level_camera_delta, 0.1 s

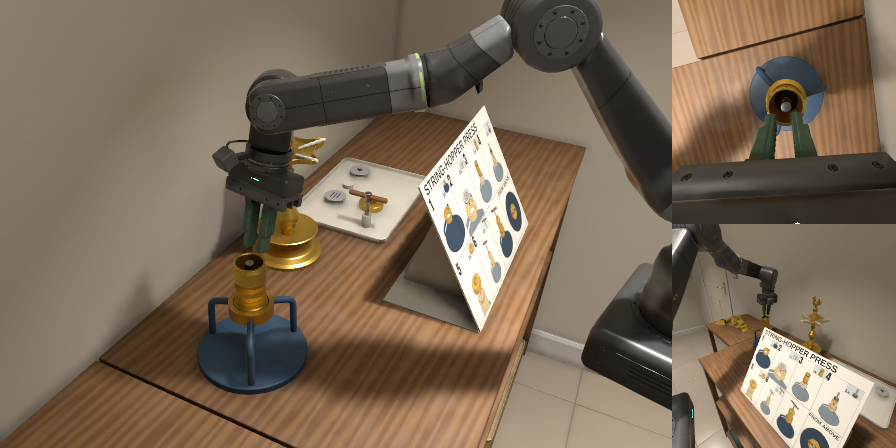R -99 550 797, -13 97 -19, -82 0 57, 17. Base. Camera 1596, 2 54 84, 100 -4 0

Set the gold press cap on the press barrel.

R534489530502499498540 B500500500
